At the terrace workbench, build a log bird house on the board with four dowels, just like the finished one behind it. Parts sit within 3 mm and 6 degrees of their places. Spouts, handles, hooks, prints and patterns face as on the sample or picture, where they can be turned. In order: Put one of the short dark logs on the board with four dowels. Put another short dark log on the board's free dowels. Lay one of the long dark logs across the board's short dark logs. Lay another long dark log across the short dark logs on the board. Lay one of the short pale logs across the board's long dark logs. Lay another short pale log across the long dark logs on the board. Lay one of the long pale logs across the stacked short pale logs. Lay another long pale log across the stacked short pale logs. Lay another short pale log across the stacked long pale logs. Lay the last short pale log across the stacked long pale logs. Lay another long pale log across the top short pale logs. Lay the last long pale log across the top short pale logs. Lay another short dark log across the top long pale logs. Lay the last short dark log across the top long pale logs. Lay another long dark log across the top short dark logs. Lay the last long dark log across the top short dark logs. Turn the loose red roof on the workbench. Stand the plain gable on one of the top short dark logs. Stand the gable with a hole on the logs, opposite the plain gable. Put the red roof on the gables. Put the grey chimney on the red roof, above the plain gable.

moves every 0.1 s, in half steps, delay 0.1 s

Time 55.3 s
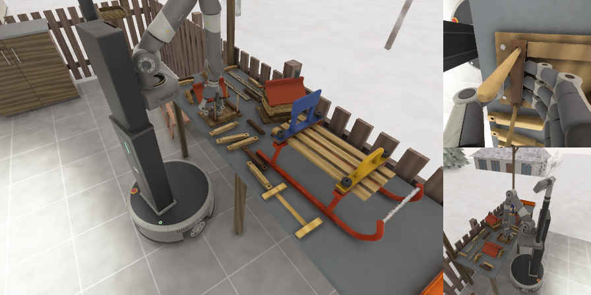C544 R482708536488599493586514550021t500476675i530520678m500521678r470521678e480543524

hold
Rt500499500
Ri500503500m500503500r500502500
Rt500499500
Rr500502500
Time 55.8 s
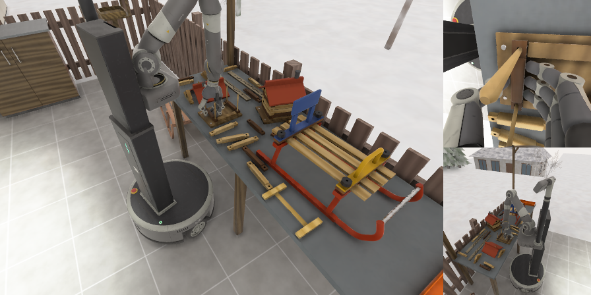C544 R482709536487599493585515550027t500474675i530524678m500524678r470524678e480543524

Rt500498501
hold
hold
R500490500t500494500i500506500m500505500r500506500
R502476500t500494500
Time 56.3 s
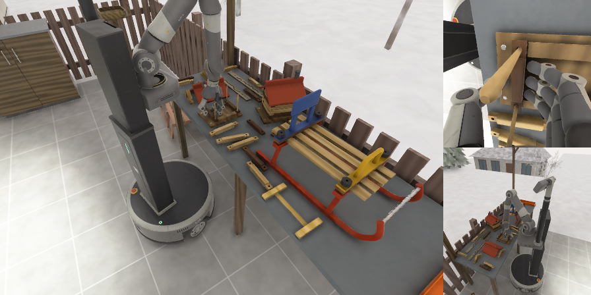C544 R482708536487599493585515550031t500472676i530526678m500526678r470526678e480543524

R505454505
R511436510m500502500r500502500e457460449
R525424522e450460451
R540418532
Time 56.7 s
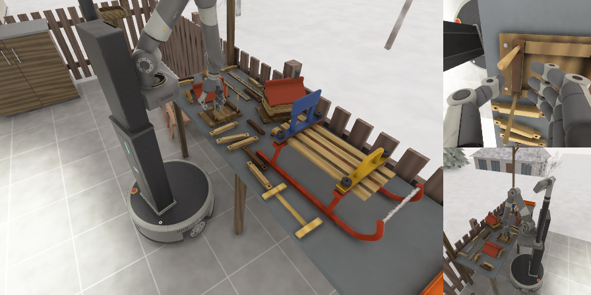C544 R483697538488599493586514550041t500467676i530531678m500531678r470532678e473537517

R549416541
R554418546
R560428551
R565440556
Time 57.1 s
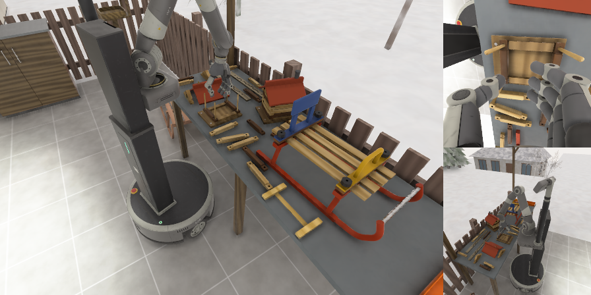C544 R494679547488599493586514550042t500466676i530532678m500531678r470532678e463530512

R572462563
R577482567
R581498570502500498500
R583504570
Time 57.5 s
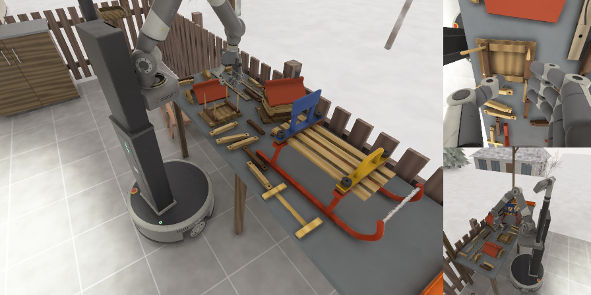C544 R510671561487599493586515550042t500466676i530532678m500531678r470532678e467533515

R581512568e565552529
R580524566e564558533
R574538563e561564539
R570548560e557568542
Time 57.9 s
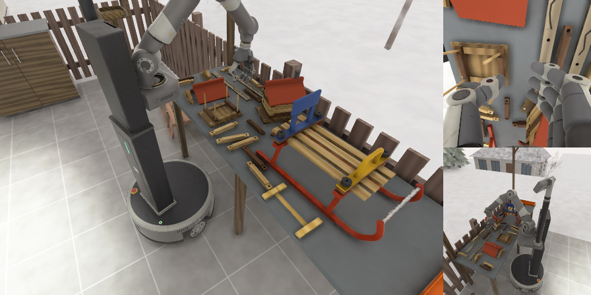C544 R528675576487599493586514550042t500466676i530532678m500531678r470532678e481544522

R568552560501500496500e552572544
R567552556
R558544549
R547536539
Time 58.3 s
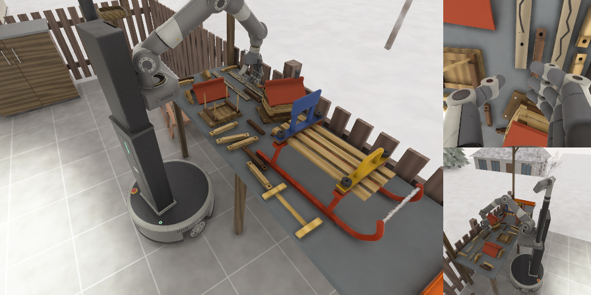C544 R543686588488599493586514550042t500466676i530532678m500531678r470532678e494561533

R533524527
R518514517
R509506507
hold
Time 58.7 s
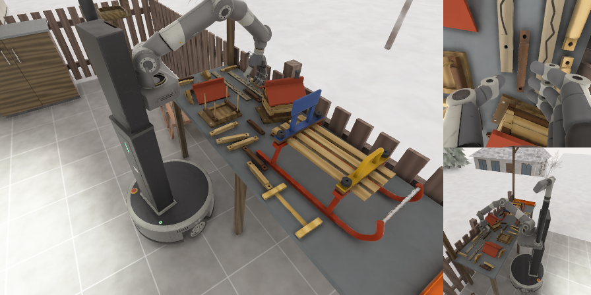C544 R549691594488599493586513550042t500466676i530532678m500531678r470532678e498570538

hold
hold
R500510500t500504500i500496500m500496500r500496500
R500524500t500506498i500496499m500496499r500496499
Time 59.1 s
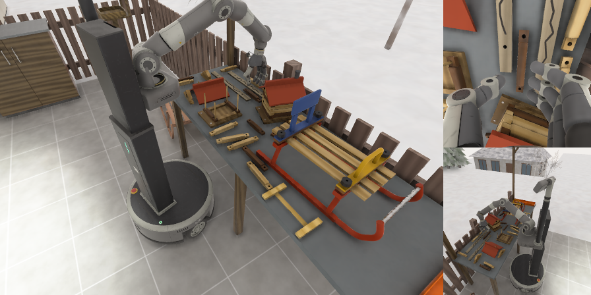C544 R549691594489599493586513550042t500466676i530532678m500531678r470532678e498570538

R500548500t500503500i500497500m500497500r500497500
R500566500502500498500t500507498i500496499m500496499r500496499
R500572500t500514496i500492498m500492498r500492498
R500564500t500503500i500498500m500498500r500498500
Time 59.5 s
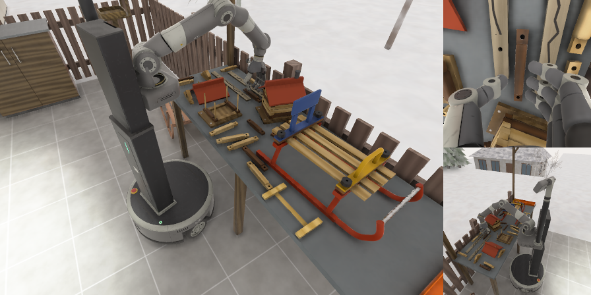C544 R549703594489599494586512550031t500472675i530527678m500527678r470527678e500576540

R500546500t500496502i500502501m500502501r500502501
R500528500
R500512500
hold
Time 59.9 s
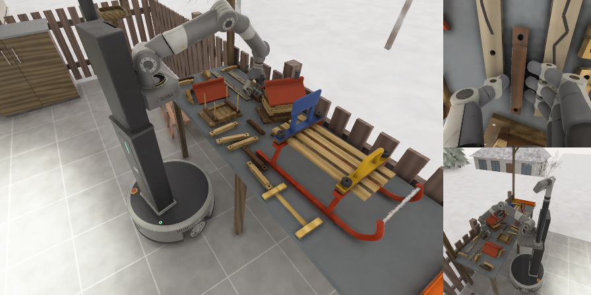C544 R549712594490599494586512550031t500473675i530527678m500526678r470527678e502582541

Rt500497501m500501500
hold
Rt500503501i500496500m500496500r500496500
Rt500504500i500490500m500490500r500490500
Rt500505500i500495500m500495500r500495500
Rt500505500i500495500m500495500r500495500
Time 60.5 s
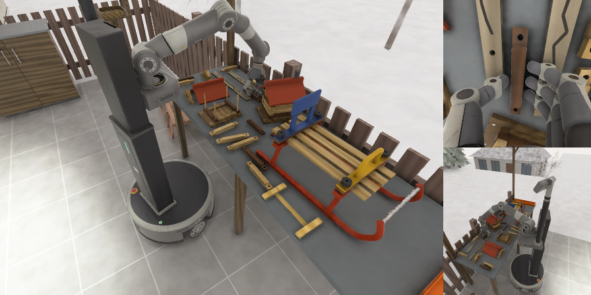C544 R549712594490599494586512550028t500473676i530524678m500524678r470524678e502582541

R500504500t500505500i500496500m500496500r500496500
Rt500506500
Rt500506498i500498499m500498499r500498499
Rt500516494i500493497m500493497r500493497
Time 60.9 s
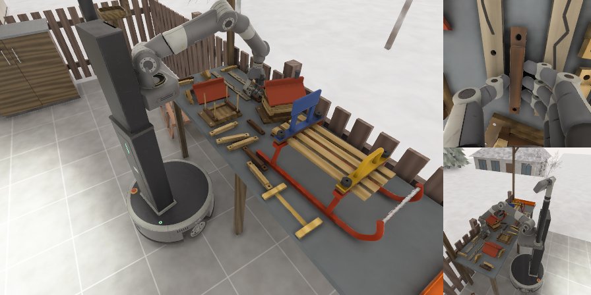C544 R549711593489599494586512550021t500474677i530519679m500519679r470519679e502582541

Rt500525489i500489495m500489495r500488495
Rt500525489i500488495m500488495
Rt500525489i500487495m500487495r500487495
hold
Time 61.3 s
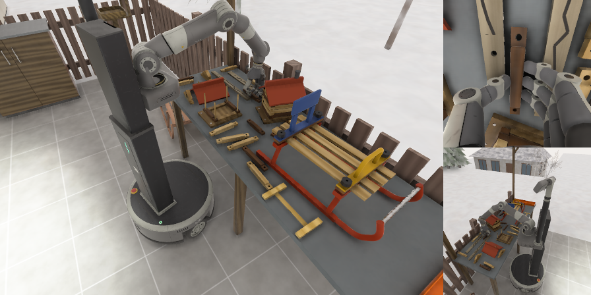C544 R549712594489599494586512550018t500477675i530518678m500518678r470518678e502583542

Rt500525489
R500502500
R500492500
R500480500
